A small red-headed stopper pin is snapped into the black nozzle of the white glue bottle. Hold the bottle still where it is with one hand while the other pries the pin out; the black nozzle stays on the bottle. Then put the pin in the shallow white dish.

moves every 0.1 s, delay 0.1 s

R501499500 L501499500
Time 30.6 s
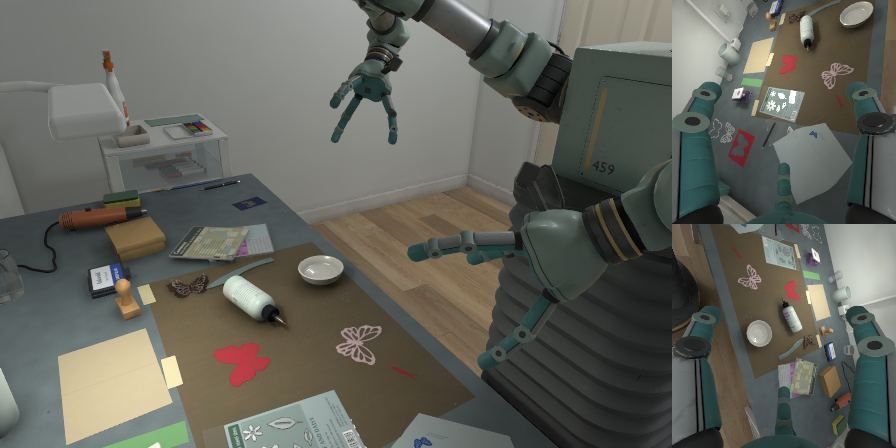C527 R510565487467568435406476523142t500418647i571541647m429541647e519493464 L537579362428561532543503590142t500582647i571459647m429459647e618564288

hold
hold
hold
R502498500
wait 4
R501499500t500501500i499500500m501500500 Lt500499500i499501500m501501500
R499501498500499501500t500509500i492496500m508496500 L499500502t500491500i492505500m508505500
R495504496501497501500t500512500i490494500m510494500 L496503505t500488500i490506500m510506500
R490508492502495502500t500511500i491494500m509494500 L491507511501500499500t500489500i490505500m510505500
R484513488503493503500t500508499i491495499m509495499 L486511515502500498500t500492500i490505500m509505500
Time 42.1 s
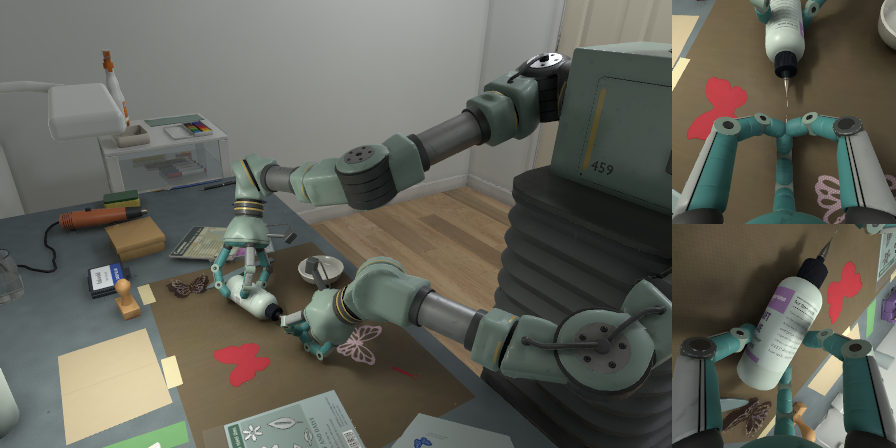C527 R453636443494584445440453435054t500457647i525517644m473517645e515573437 L484640415444571543540477589000t500511632i506498632m495498632e577594352

hold
hold
Rt500517496i498493499m508492497 L503497499498501500500
Rt500506499i500496500m502496499 L504496497496501500500t500498499i495502497m505502497
R501498499t500499500i501500500m499500500 L505493495492503500500m504502497
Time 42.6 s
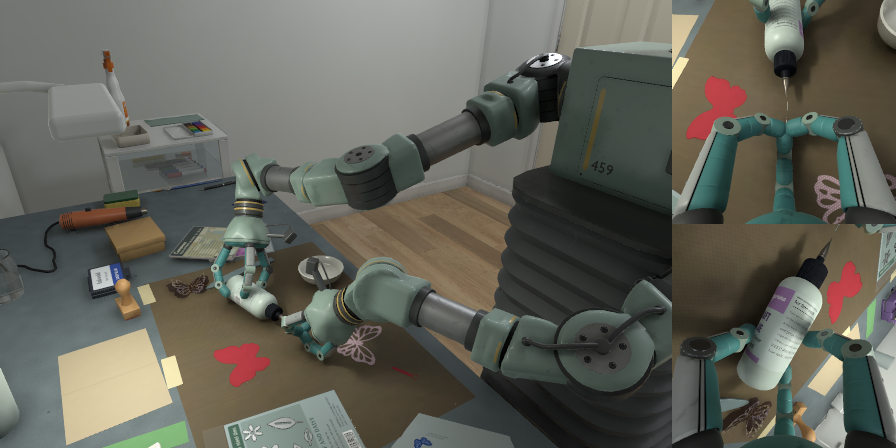C527 R453636443494584445440454435054t500457647i525517645m473517645e515573437 L484640415444571543540478589000t500511632i506498632m495498632e577594352

L507492493488504500500t500499499i496501497
R500498498t500498500i502501500m498500500 L508490492483505499500m503501498e486475494
R500497498t500498500i503501500m497500500 L510491490480506499500e483467492
R500494498t500493500i512506501m489505500 L511492488479506499500t500499500i497501498e481462492
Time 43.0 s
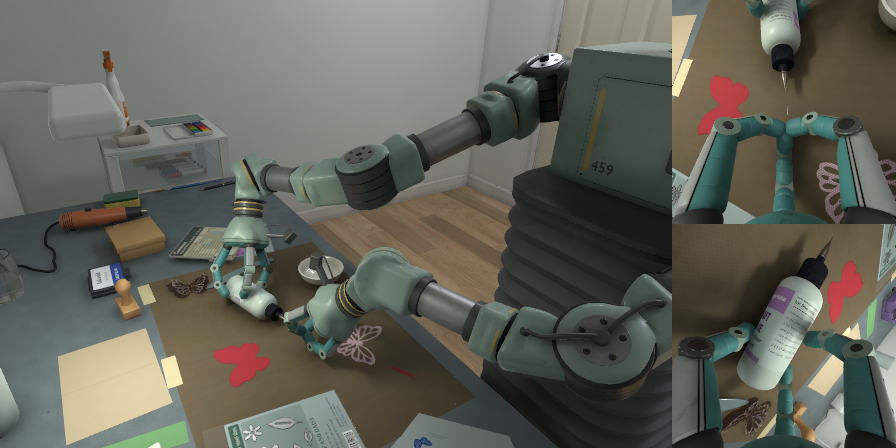C527 R453636443494584446440454435058t500455647i526518644m472518646e515573437 L486639413446576536543488589000t500511632i506498632m495498632e574590350

R501491499t500487500i517508502m484508501 L512496487479506499500e482463495
R501484500t500492500 L513501486479506499500e485469499
R502478502t500499500i509503501 L513504487480506499500m502501498e487473503
R502472503t500504500i504501500m497501500 L511507489483505499500e490479506
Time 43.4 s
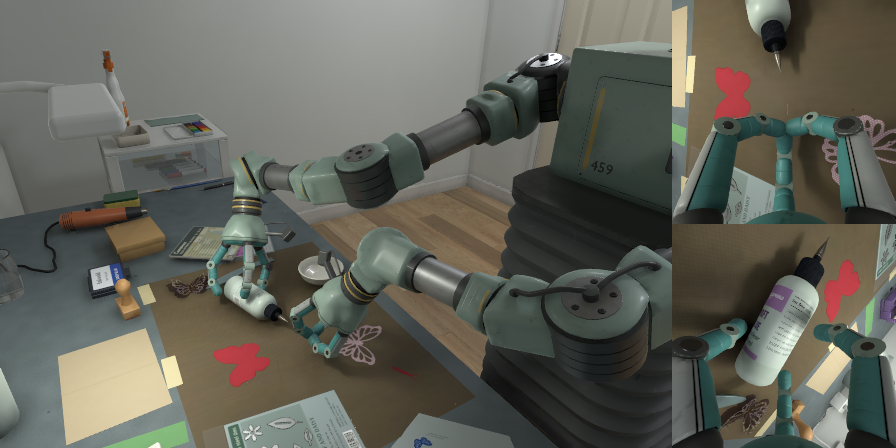C527 R453634442494584446440454435086t500444647i541525646m458525647e515572436 L489638409448583520550510586000t500511632i506497632m495498632e569578347

R502467504 L509508491487504499500e492485507
R502464503 L506509494491503499500
R502462503 L504508496
R502464501 L502506499
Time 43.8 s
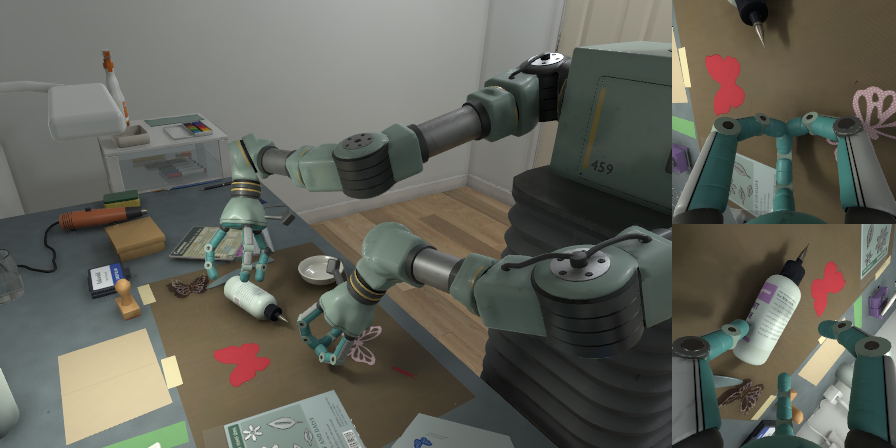C527 R453623444494584446440454435088t500447647i544526646m456526647e513564434 L492641405450586508554524580000t500511632i506497632m495498632e566572349

R502467501 L502503500i498501499m502501499
R502474500 Li499500500m501500500
R502481500 Lt500501500i501500500m499500500
R502488500 Lt500503500i502499500m498499500
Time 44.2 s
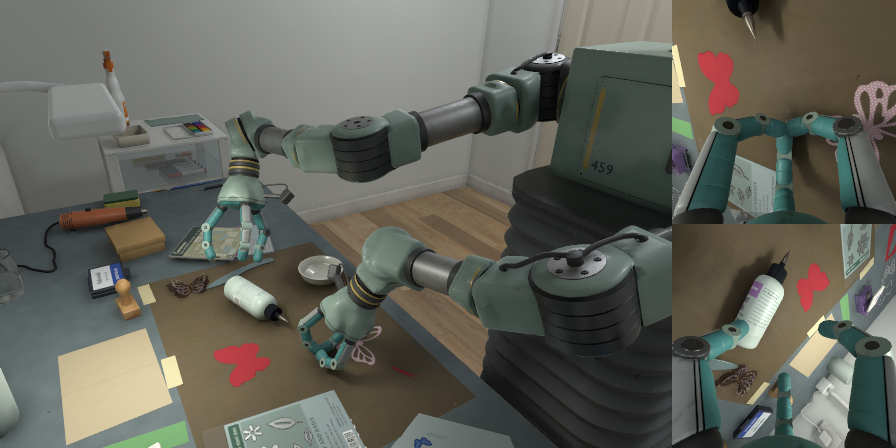C527 R453613444494584446440453435088t500448647i544526646m456526647e512557433 L492643405450587507555525580000t500511632i506497633m495497632e566573349

Lt500504500i503498500m496498500
Lt500506500i508495500m492495500
Lt500503500
hold
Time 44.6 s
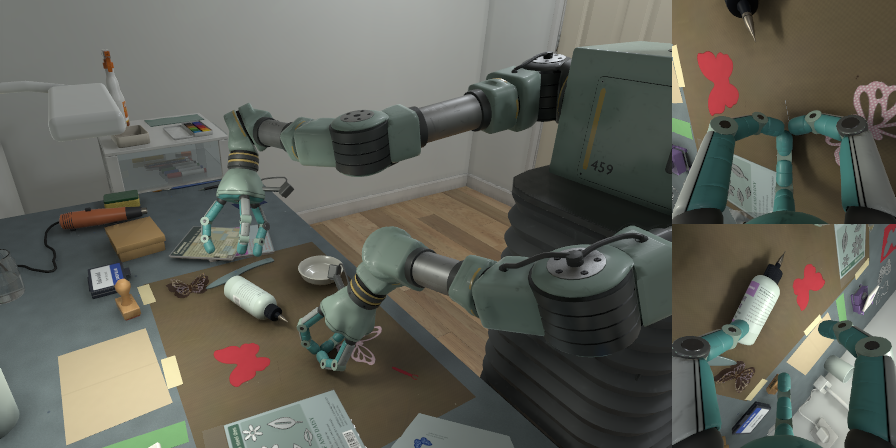C527 R453611444494584446440454435088t500448647i544526646m456526647e512556433 L492643405450587507555525580008t500515632i509495632m491496632e566573349

Li502498500
hold
Rt500499500i502501500m498501500 L501499499
Rt500492502i508504502m492505502
Rt500483502i517510502m483510502
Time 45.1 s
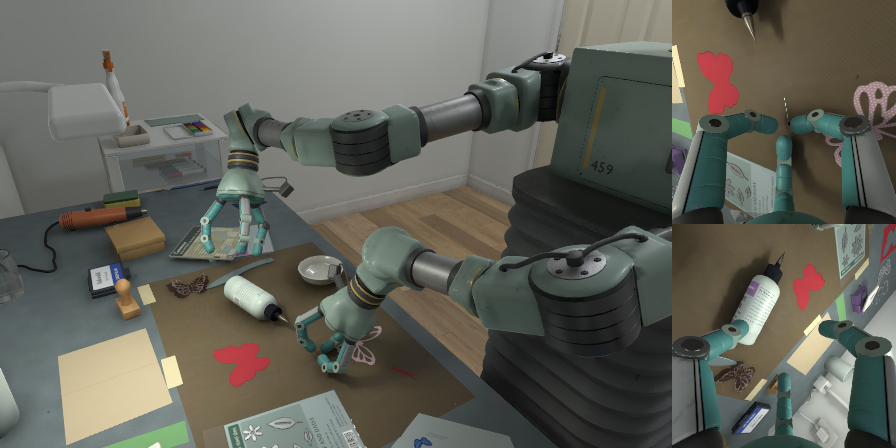C527 R453611444494584446440454435089t500447647i545526647m455526647e512556433 L492643405450587507555525580016t500516632i514492632m486492632e566573349

Rt500475500i522513500m478513500
Rt500480498i519511498m481511498
Rt500488498i511506498
Rt500495499
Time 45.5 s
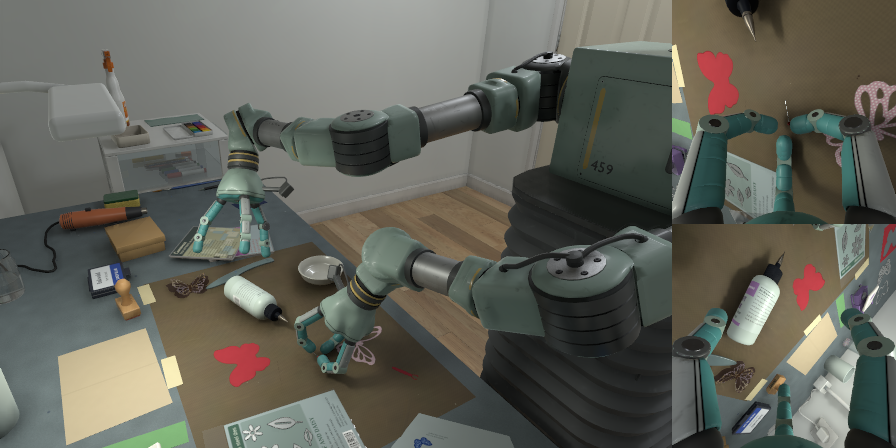C527 R453611444494584446440454435142t500421647i568540647m432540648e512556433 L492643405450587507555525580016t500516632i514492632m486492632e566573349

hold
hold
R504498498501500500500t500513500i493496500m507496500 L502495500
R505498496t500512500i490494500m510494500 L503491500
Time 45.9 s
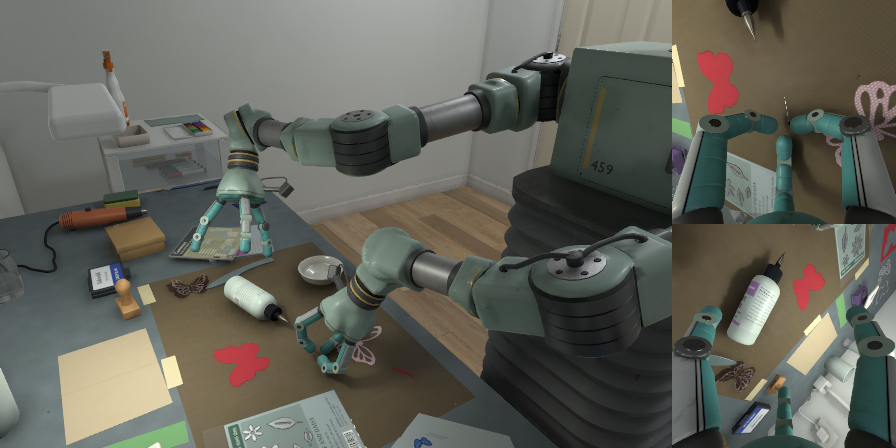C527 R453611444494584446440454435142t500418647i571541647m429541647e512556433 L492643405450587507555525580016t500516632i514492632m486492632e566573349

R508498493503499500500t500510499i490494499m509494499 L504484498
R511497490504498500500t500506499i491495499m508495499 L506478496
R514497486506497500500t500506500i490494500m509495500 L511474489
R516497484506497500500t500505500i489494500m510494500 L517474480t500503500i503498500m497498500
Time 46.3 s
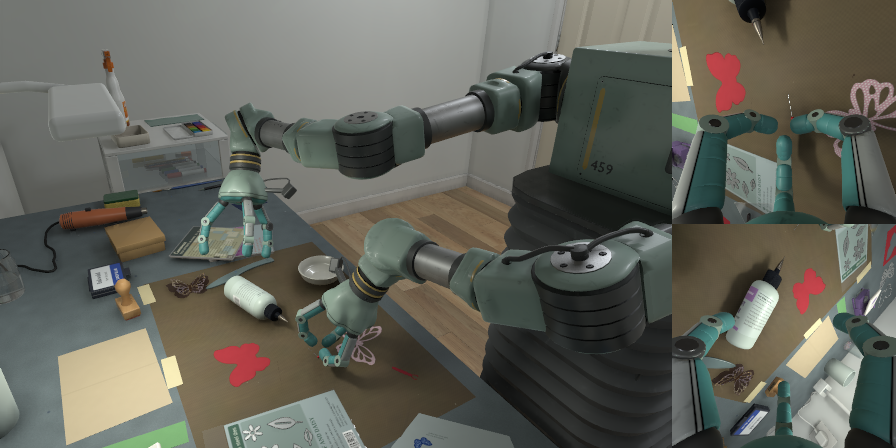C527 R455612442495585448441456433118t500433647i557533646m442533647e513556430 L493638404450586507555525580016t500516632i514492632m486492632e565570347

R517498483507496500500t500505500i489494500m511494500 L524477469
R518498483507496499500t500507500i490494500m510494500 L530481460t500504500i503498500m496498500
R518498483507496499500t500507500i489494500m510494500 L534484453t500505500i505497500m495497500
R517498483507497499500t500508500i489494497m510494499e515500477 L537486449i503498500
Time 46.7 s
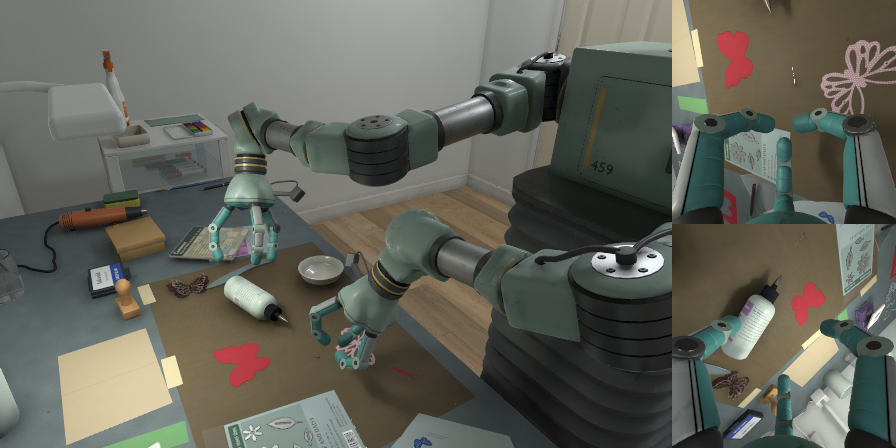C527 R460611437497589455443462427094t500440647i545526646m454526647e517556421 L501631394450586507555525580024t500520632i517490632m483491632e568564335

R517498483507497500500t500508500i490494494m510494495e515500477 L538486448t500507500i507496500m493496500
R516498484507497500500t500509500i496497497m506497497e514499479 L536488451t500506500
R512498489t500509500i497498497m505497495e509491485 L526491465i504498500
Rt500511495i499499498e504483492
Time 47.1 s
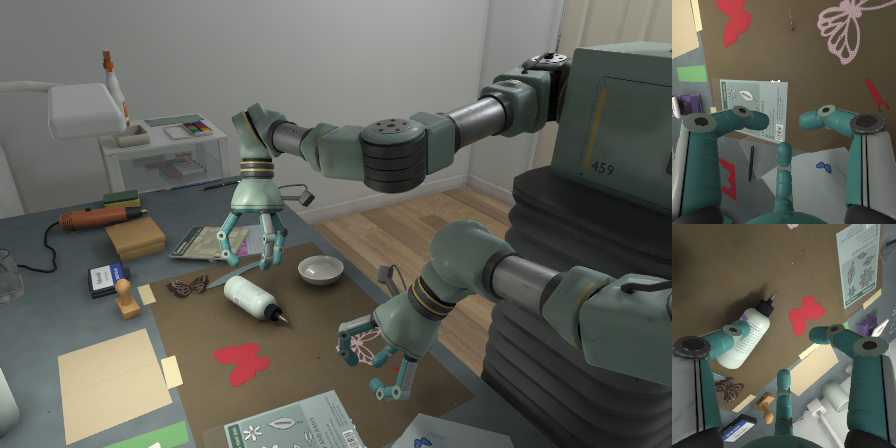C527 R465612431499593462446468422071t500450647i535520642m464520643e523555413 L513627377450586507555525580039t500527632i523486632m476487632e578560317

R503498499501499500500t500501499i497498498m503498498e497475499
Rt500504500i494496497m506496497e497472501
Rt500504497i501500500m500501500e496470503
R502497498t500506498i498499499m502499499e497472503 L504497496t500504501i504498501m496498501e500500501
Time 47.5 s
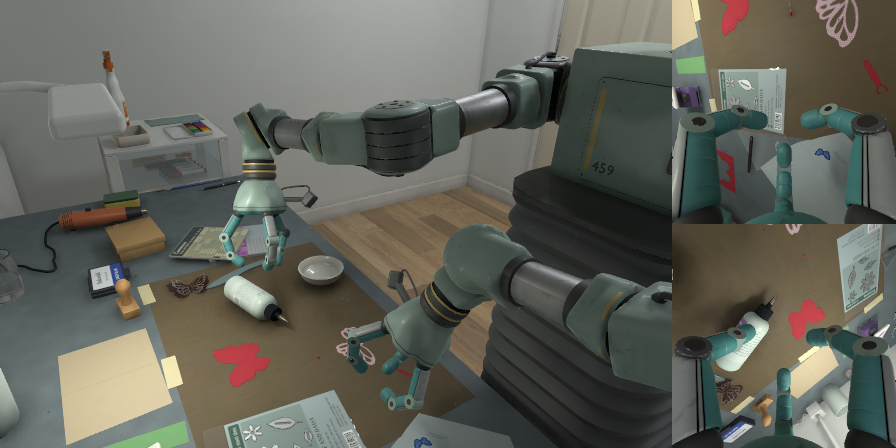C527 R466612430500593464447469421059t500457645i530517639m470517640e523548411 L515626374450587507555525580041t500529632i524486633m475486632e581559312

R507498493503499500500t500502497i503502501m497502501e503482496 L515495481e515499483
R512498488505498500500t500501500i499500500m501500500 L526491464m497498501e530496468
R516499484506497500500t500500498i502502501m498501501 L534487452
R518502482507496500500m498501500 L537487449
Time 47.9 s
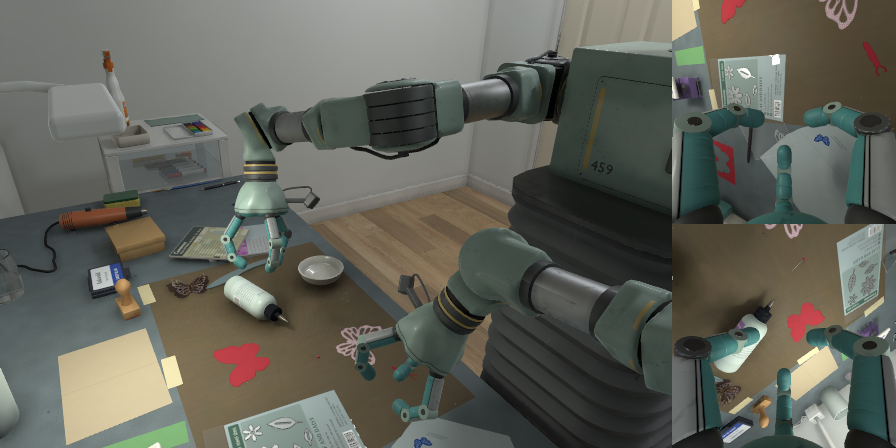C527 R468612428500594467448472420058t500461642i531518640m469518640e524540409 L520625367450587507555525580048t500532633i528484633m472484633e585558308

R519506482507497500500t500500498 L535488453
R519511482506497499500 L530490459
R519514482506497499500 L522492470
R518517482505497499500e516500484 L515494480
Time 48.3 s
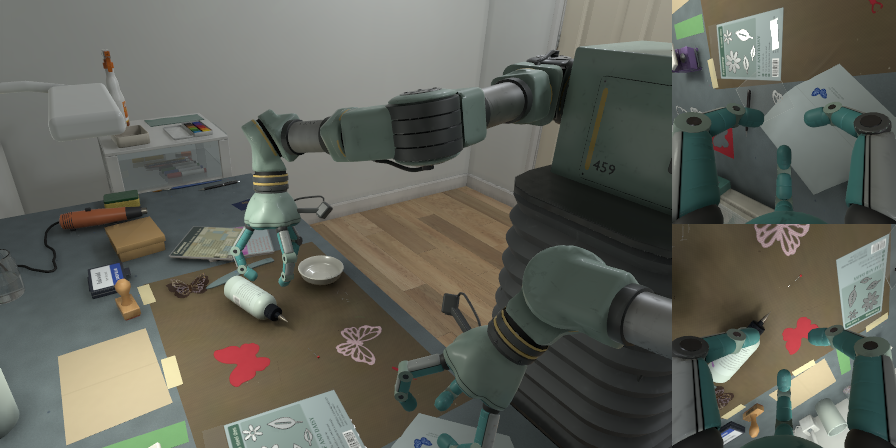C527 R474614422502597474451478416061t500462640i533519640m467519640e531541402 L531621351450586507555525580049t500532633i528484633m472484633e600554295

R518518482505497500500e513479489 L508496490
R518518481505497500500e507466495 L504498496
R519518480505497500500e506463498
R519518480506497500500e505471499
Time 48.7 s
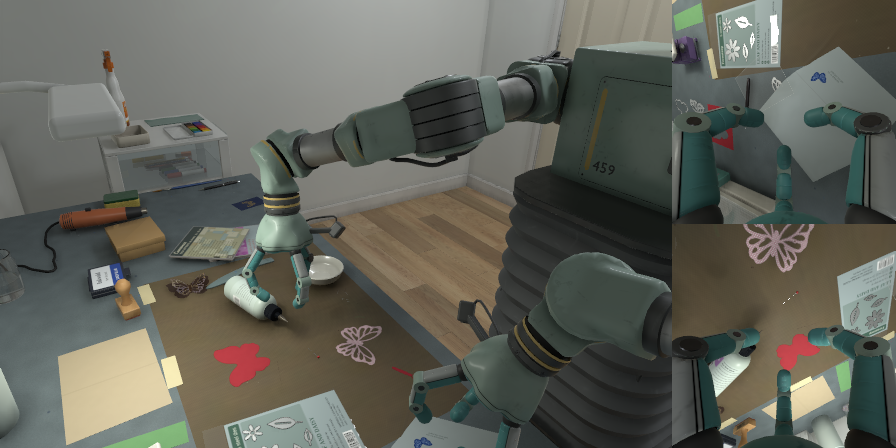C527 R480621416503598480454484413061t500462640i533519640m467519640e536537397 L533620347450586507555525580049t500532633i528484633m472484633e606553291

R519518480506497500500e504478500
R519517481506497500500e504485499
R517516483505498500500e502490500
R515514485504498500500e502493500
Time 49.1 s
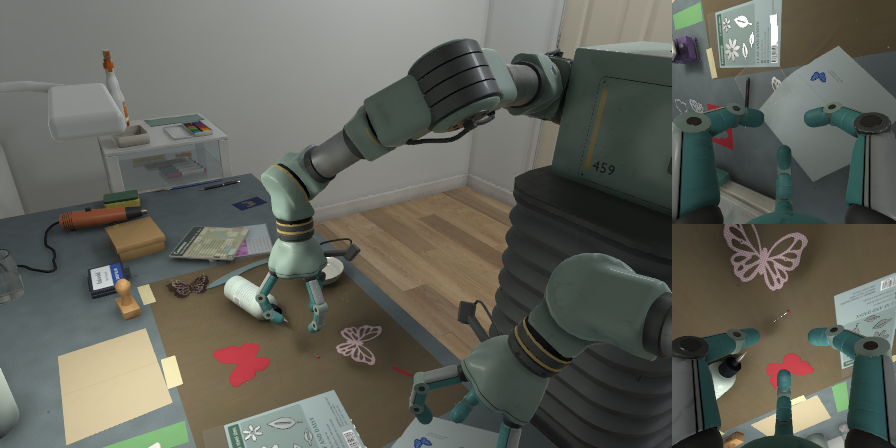C527 R486627409504599487456490411061t500462640i533519640m467519640e538528397 L533620347450587507555525580049t500532633i528484633m472484633e606553291

R511510490e501498500
R508506493502499500500e500500500
R505503497
hold
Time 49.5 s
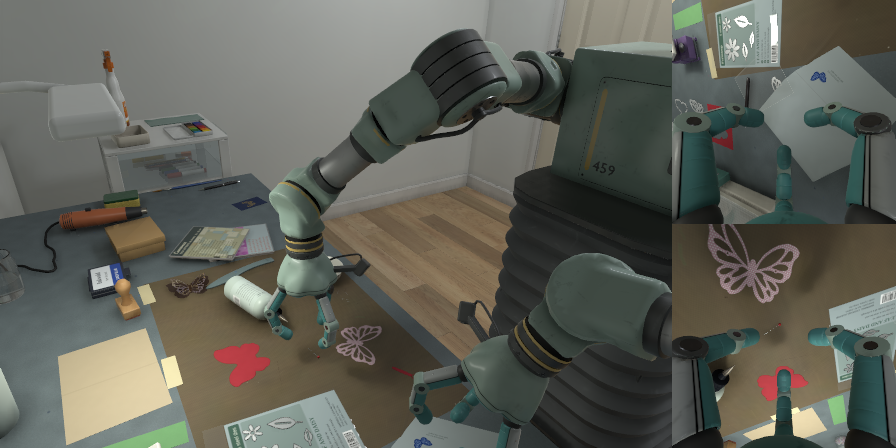C527 R490631405504599490458493410061t500462640i533519640m467519640e539526396 L533620347450587507555525580049t500532633i528484633m472484633e606553291

hold
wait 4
R500500502 L500499502
hold
hold
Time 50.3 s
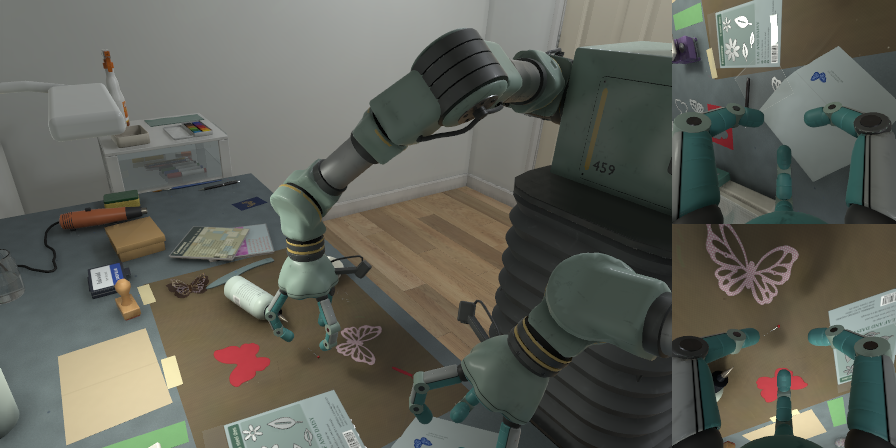C527 R490632405504599491458493410061t500462640i533519640m467519640e539526396 L533620347450587507555525580049t500532633i528484633m472484633e606553291

R500499502
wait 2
Ri500500499m501499499
R501500501t500506495i493495492m508495492
R501501501t500512492i490494492m510494492
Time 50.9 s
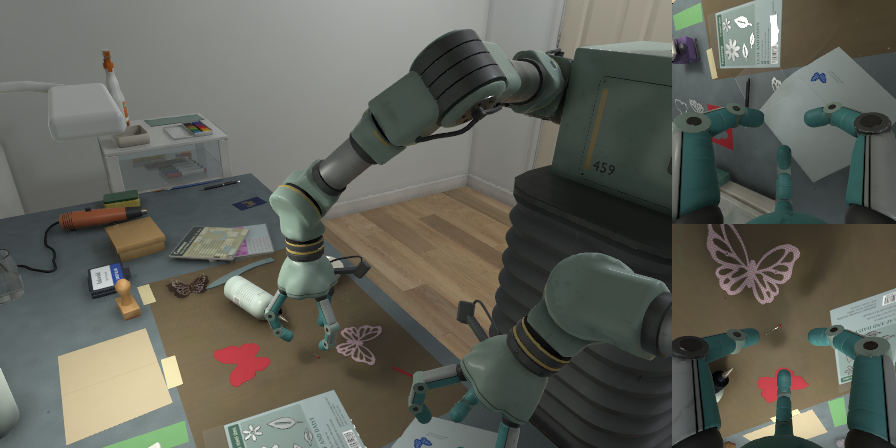C527 R490632405504599491458493410061t500462640i533519640m467519640e538526396 L533620348450587507555525580049t500532633i528484633m472484633e606553291

R502504501i491494494m510495494
R503506502i492495498m508495499
R503509502i489494499m510494500
R503510502t500503500i491495500m509495500
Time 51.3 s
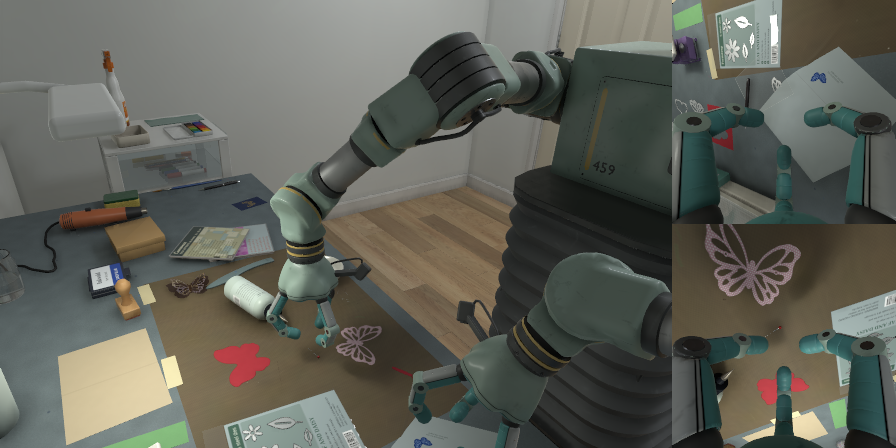C527 R490633405504599491458493410036t500473633i522513633m478513633e538527396 L533620348450587507555525580049t500532633i528484633m472484633e606553291

R503511502t500505500i495498500m505497500
R504512502t500508500i497498500m503498500
R504512502t500501500i498499499m502499499
R503511501t500501498i495497497m505497497
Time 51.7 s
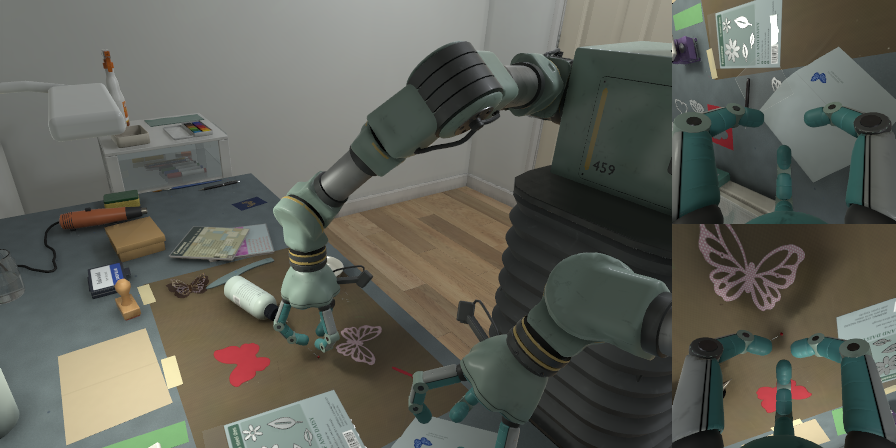C527 R491637406504599491458493410021t500478633i514508633m486508633e538529396 L533620348450587507555525580049t500532633i528484633m472484633e606553291

R503509501t500504500i499500500m501500500
R502509502i501500501
R502507502t500505501
R501507501t500500499i499499499m501499499
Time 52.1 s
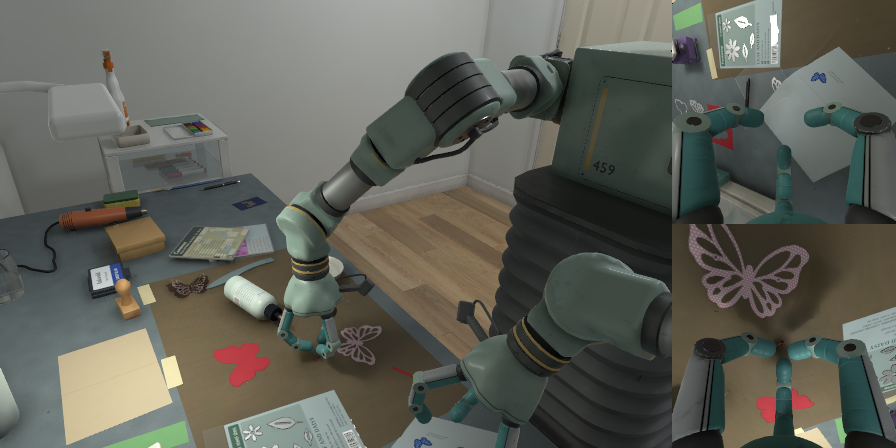C527 R492641406504599491458493410015t500482632i512507632m488507632e537532396 L533620348450587507555525580049t500532633i528484633m472484633e606553291

R501506501t500501500i500501500m499500500
R501506501
R500506501i501501501
R500505501
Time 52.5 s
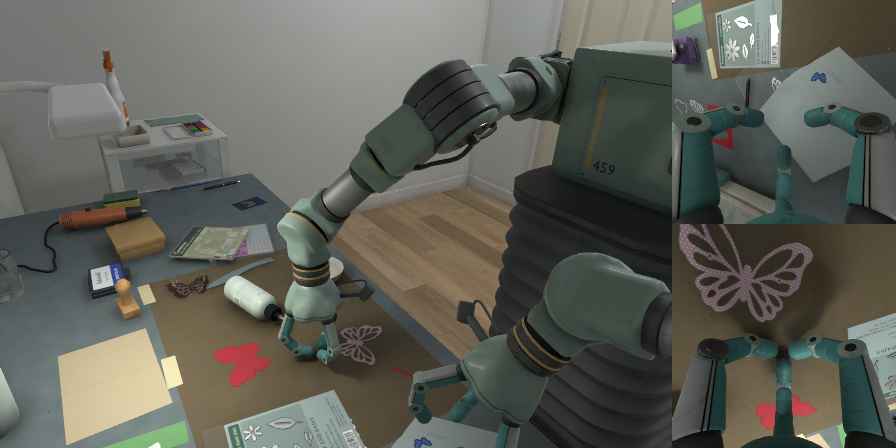C527 R492644406504599491458493410014t500484632i512508632m487507632e537534396 L533620348450587507555525580049t500532633i528484633m472484633e606553291

R500504501
hold
hold
R501500501
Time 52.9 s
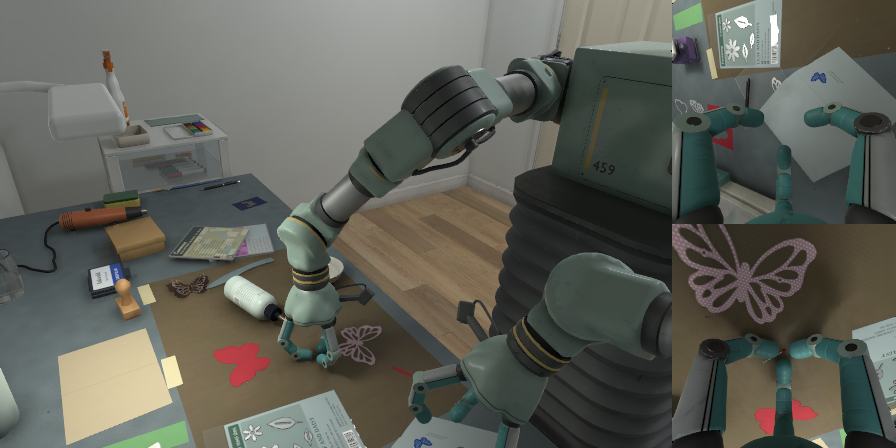C527 R492645406504599491458493410014t500485632i513508633m487507632e537536396 L533620348450586507555525580049t500532633i528484633m472484633e606553291

hold
Rt500500501
R501500501
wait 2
R501499501
hold
R501498501
Rt500499501
hold
Rt500499501
hold
Rt500505500i496497500m504498500
R501498501
Rt500505500i496497500m504498500
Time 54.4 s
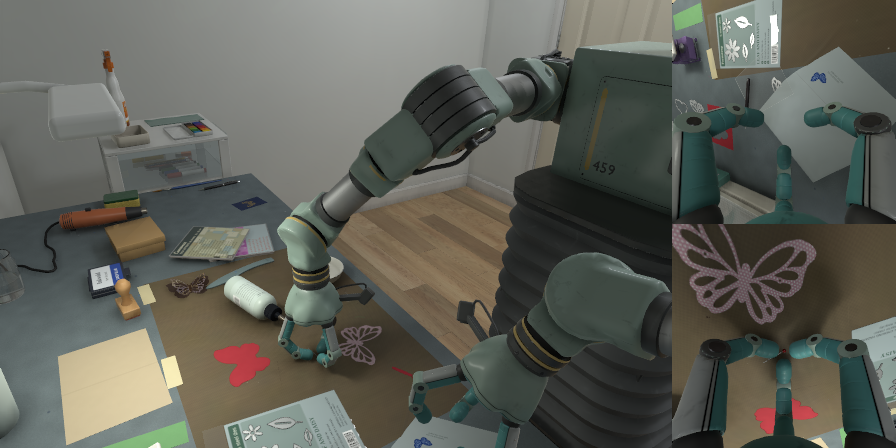C527 R492645406504599491458493410013t500486633i513508633m487507632e537536396 L533620348450587507555525580049t500532633i528484633m472484633e606553291

Rt500505500i495497500m504498500
Rt500505500i495497500m504498500
Rt500505500i495497500m504498500
Rm504497500
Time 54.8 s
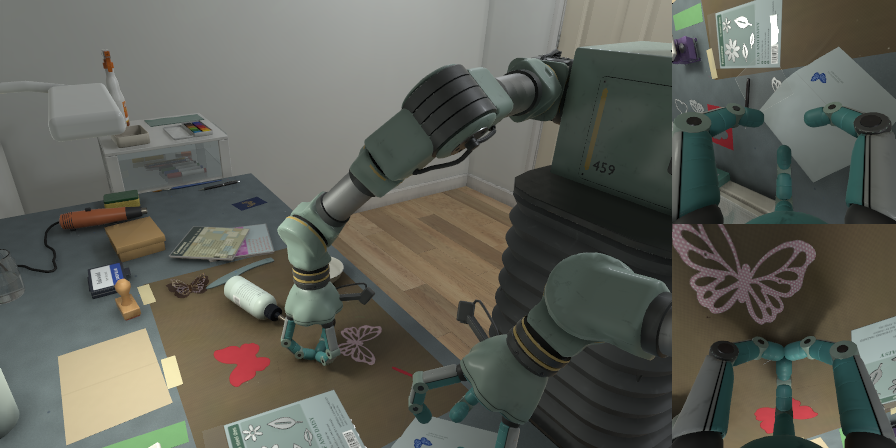C527 R492645406504599491458493410001t500492633i507504633m492505633e537535396 L533620348450587507555525580049t500532633i528484633m472484633e606553291

Rt500502497i496498496m503498497
R500499501t500504496i494497494m504497495
Ri495497495
Ri495497497m504498498
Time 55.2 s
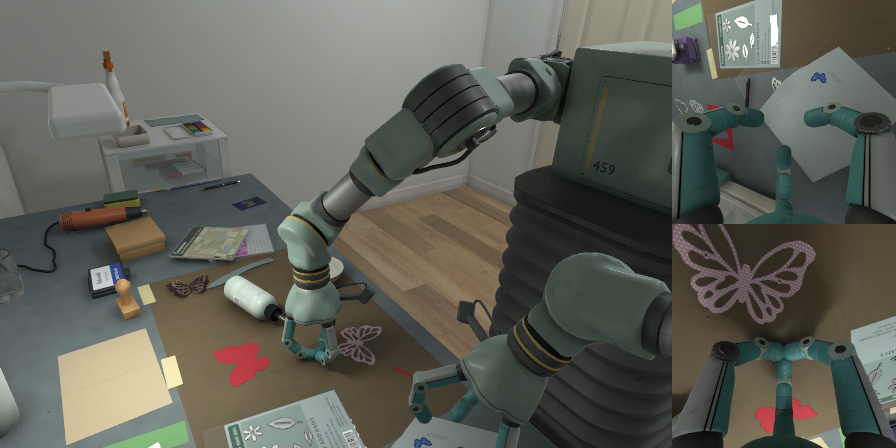C527 R492645406504599491458493410000t500493633i507504633m493504633e537535396 L533620348450587507555525580049t500532633i528484633m472484633e606553291

hold
hold
Rt500502499i497498498m502499499
Rt500500499i500500499m500500499
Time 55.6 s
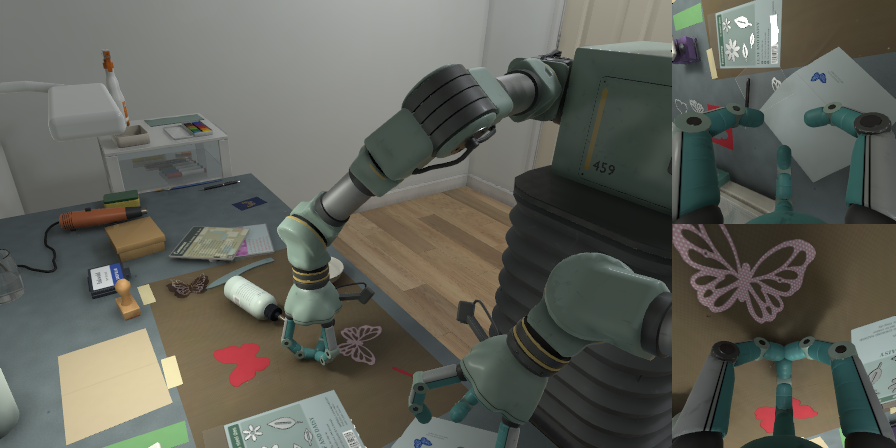C527 R492645406504599491458493410000t500493633i507504634m493504633e537535396 L533620348450587507555525580049t500532633i528484633m472484633e606553291

Rt500498500i501501500m498501500
Rt500492500i506504500m493504500
Ri506503499m494503500
Rt500495499
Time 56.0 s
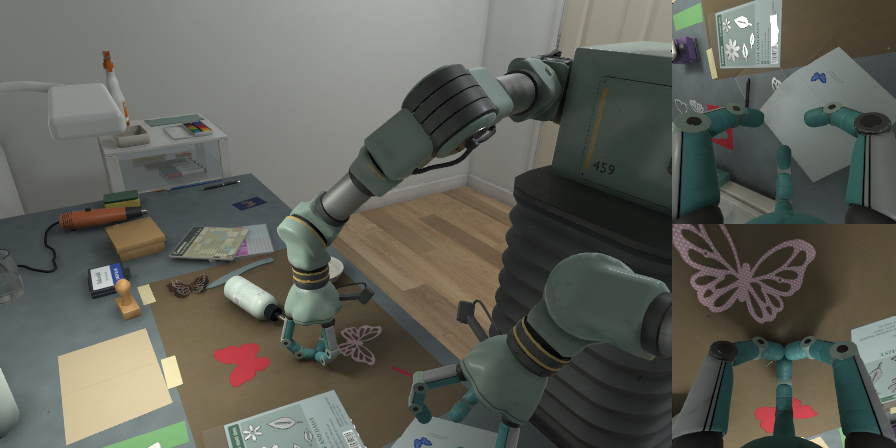C527 R492645406504599491458493410004t500490633i509505634m491505633e537535396 L533620348450587507555525580049t500532633i528484633m472484633e606553291

hold
hold
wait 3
R500501501
hold
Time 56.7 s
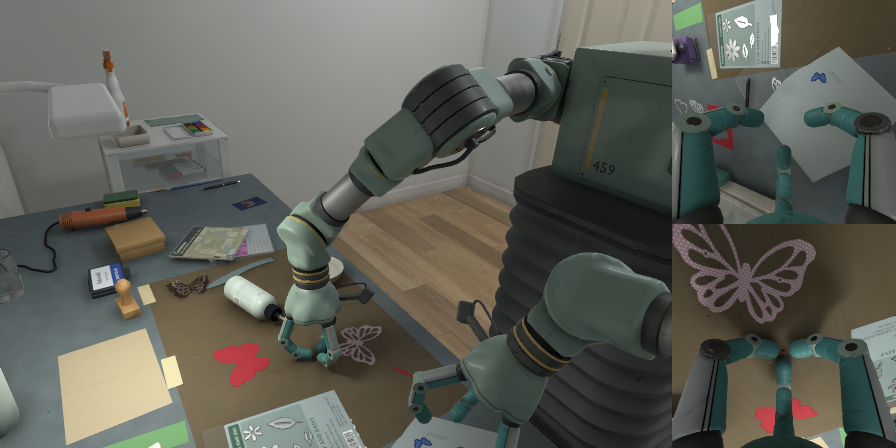C527 R492645406504599491458493410014t500485632i513507633m487508633e537535396 L533620348450587507555525580049t500532633i528484633m472484633e606553291

hold
R500499501
R500500501
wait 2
R501500501t500505501i495498500m504498500
hold
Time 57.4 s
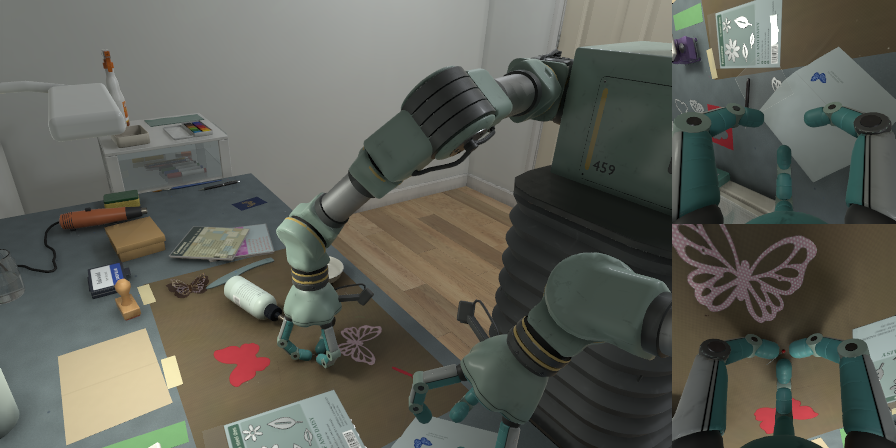C527 R492645406504599491458493410014t500485632i513507633m487507632e536536396 L533620348450586507555525580049t500532633i528484633m472484633e606553291

Rm504498500
Rt500504500i495497500m504498500
Rt500504500i496497500m504497500
Rt500504500i496497500m504497500
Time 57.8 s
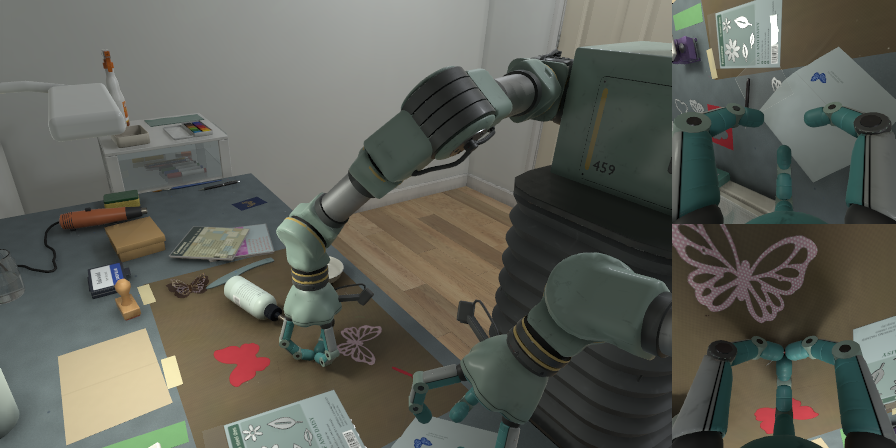C527 R492645406504599491458493410003t500491632i508505633m491505632e536536396 L533620348450587507555525580049t500532633i528484633m472484633e606553291

R501501501t500499500i499499499m502499500
R501501501t500502498i497498497m502498497
R501500501t500503497i495497495m504498496
R501500501i495497496
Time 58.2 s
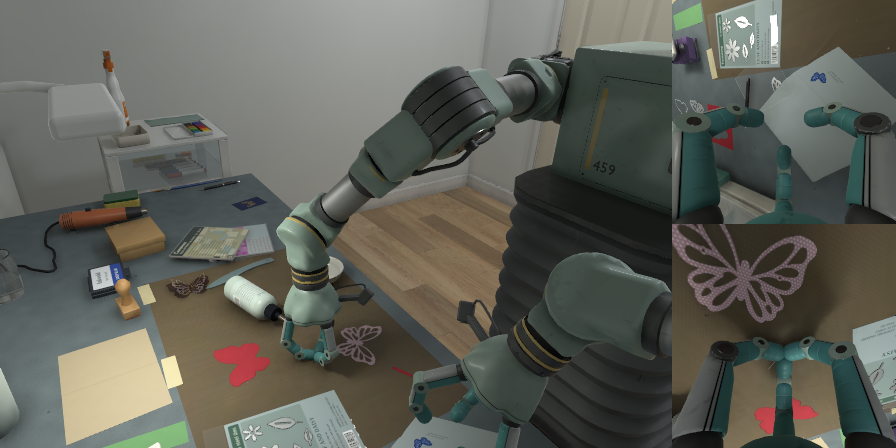C527 R492645406504599491458493410000t500492632i507504633m493504633e536536396 L533620348450586507555525580049t500532633i528484633m472484633e606553291

hold
hold
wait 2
R501498501
R501497501
